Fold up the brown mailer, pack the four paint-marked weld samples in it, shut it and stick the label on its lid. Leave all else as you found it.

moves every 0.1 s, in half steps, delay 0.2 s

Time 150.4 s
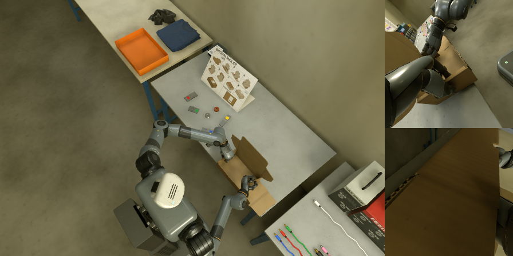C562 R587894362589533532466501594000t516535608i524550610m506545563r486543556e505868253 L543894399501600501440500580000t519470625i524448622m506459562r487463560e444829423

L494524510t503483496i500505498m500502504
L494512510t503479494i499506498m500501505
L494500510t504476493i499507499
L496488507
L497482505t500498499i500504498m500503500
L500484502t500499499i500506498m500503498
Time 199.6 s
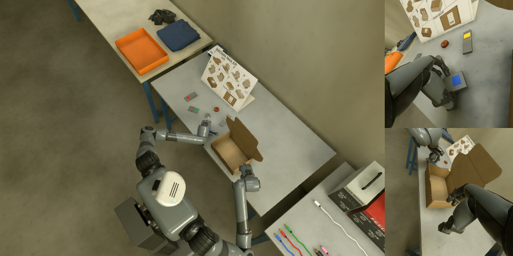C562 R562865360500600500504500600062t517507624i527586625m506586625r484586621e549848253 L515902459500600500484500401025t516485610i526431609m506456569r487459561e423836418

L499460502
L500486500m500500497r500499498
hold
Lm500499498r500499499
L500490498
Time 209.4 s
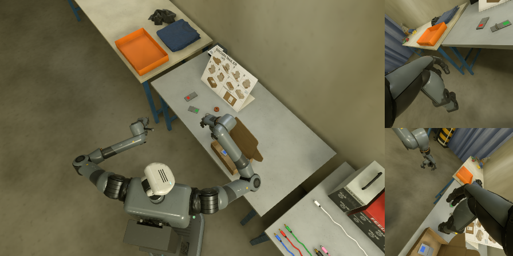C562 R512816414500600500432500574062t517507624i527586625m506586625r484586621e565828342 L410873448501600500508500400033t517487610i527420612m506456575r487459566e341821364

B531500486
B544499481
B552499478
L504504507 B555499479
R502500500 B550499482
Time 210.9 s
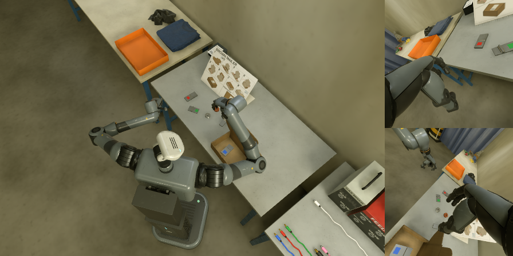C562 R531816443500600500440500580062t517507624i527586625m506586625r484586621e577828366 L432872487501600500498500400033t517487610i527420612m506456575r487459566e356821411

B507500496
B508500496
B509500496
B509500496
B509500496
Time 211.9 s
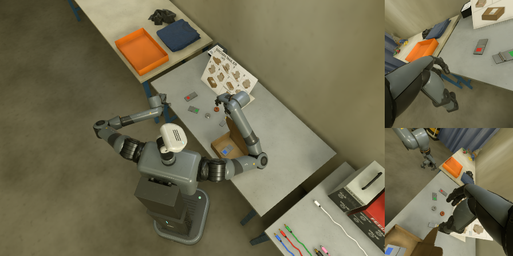C562 R536816450500600500442500581062t517507624i527586625m506586625r484586621e580828373 L439872497501600500496500400033t517487610i527420612m506456575r487459566e361821423

B510500496
B510500496
B510500496
B510500496
B509500496
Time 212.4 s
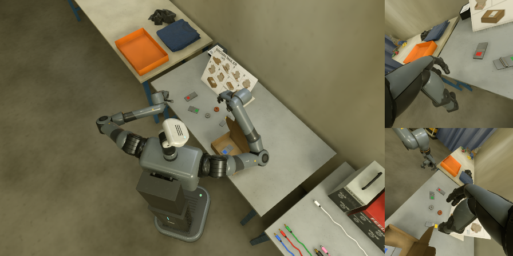C562 R540816454500600500443500582062t517507624i527586625m506586625r484586621e582828376 L443872503501600500494500400033t517487610i527420612m506456575r487459566e364821430

B508500497
B508500497
B507500497
B506500497
B505500498
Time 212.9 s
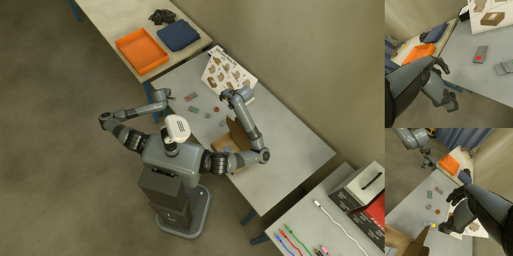C562 R542816458500600500444500583062t517507624i527586625m506586625r484586621e584828379 L446872507501600500493500400033t517487610i527420612m506456575r487459566e366821435

B505500499
B504500499
hold
hold
B501500500
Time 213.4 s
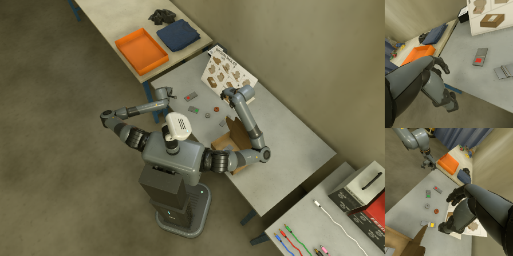C562 R544816460500600500445500583062t517507624i527586625m506586625r484586621e585828380 L448872510501600499492500400033t517487610i527420612m506456575r487459566e367821438

hold
hold
B501500500
B502500499
B503500499
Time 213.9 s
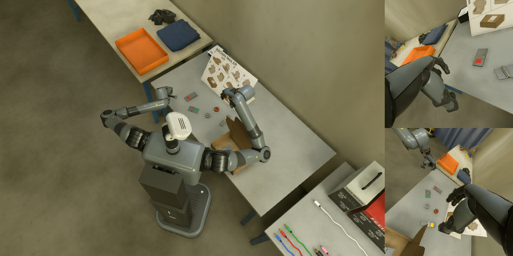C562 R544816460500600500445500583062t517507624i527586625m506586625r484586621e585828381 L448872510501600499492500400033t517487610i527420612m506456575r487459566e367821438

B504500499
B504500499
B504500498
B504500498
B504500498
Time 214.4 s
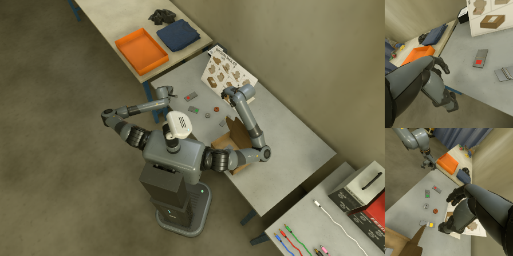C562 R545816461500600500445500583062t517507624i527586625m506586625r484586621e585828382 L449872512501600499492500400033t517487610i527420612m506456575r487459566e368821441

B505500498
B505500497
B505500497
B505500498
B506500498
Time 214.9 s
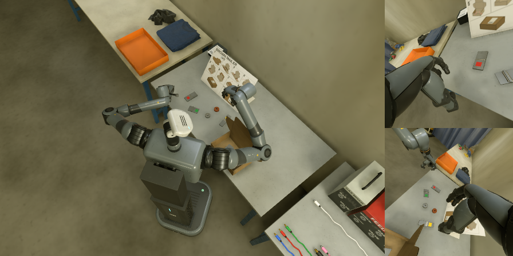C562 R547816463500600500446500584062t517507624i527586625m506586625r484586621e586828383 L451872514501600500491500400033t517487610i527420612m506456575r487459566e370821444

B506500498
B505500498
B505500498
B505500498
B505500498
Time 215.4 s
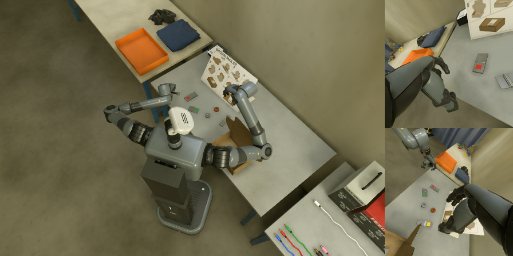C562 R548816465500600500446500584062t517507624i527586625m506586625r484586621e588828385 L453872517501600499490500400033t517487610i527420612m506456575r487459566e371821447

B504500498
B504500499
B503500499
B503500499
hold
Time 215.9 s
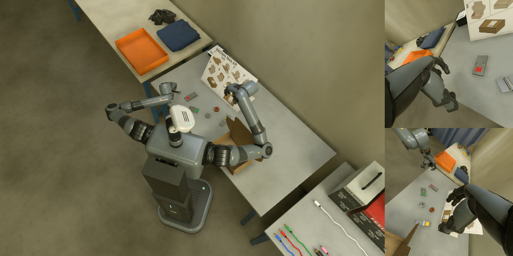C562 R550816467500600500447500585062t517507624i527586625m506586625r484586621e588828387 L455872520501600499490500401033t517487610i527420612m506456575r487459566e373821450

B502500499
hold
hold
B500500499
B498500492
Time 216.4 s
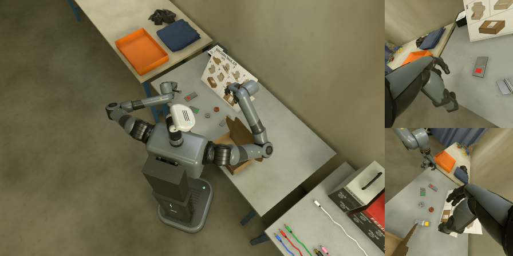C562 R550816467500600500447500585062t517507624i527586625m506586625r484586621e589828387 L456872521501600499489500401033t517487610i527420612m506456575r487459566e373821451

B493500479
L501498498 B489500464
R503498493 L503496495 B485500452
R503498493502502500500 L505496495 B482501442
R501500496 B479501434
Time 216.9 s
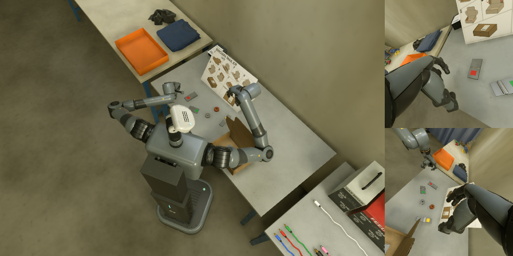C562 R556816458500600499453500588062t517507624i527586625m506586625r484586621e589828372 L466873518501600499482499402033t517487610i527420612m506456575r487459566e380821456

B477501428
R500498498 L500500500 B475501426
B475502423
B475502422
B477502426
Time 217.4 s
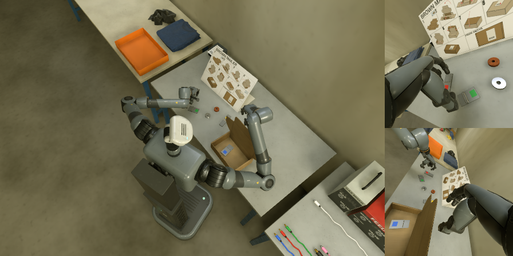C562 R571816422500600500478500598062t517507624i527586625m506586625r484586621e580828329 L499872503501600499458499409033t517487610i527420612m506456575r487459566e401821465

B478501434
B481501442
B484501451
L499500502 B488501462
R501500504 L499500502 B492500476
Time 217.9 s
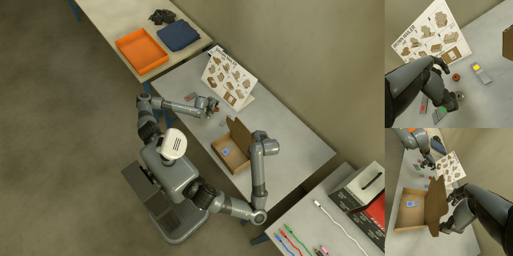C562 R576816384500600500503500600062t517507624i527586625m506586625r484586621e563828293 L527872480500600499437500423033t517487610i527420612m506456575r487459566e421821468

B496500490
R499502506 L497502505
L499502504
hold
hold
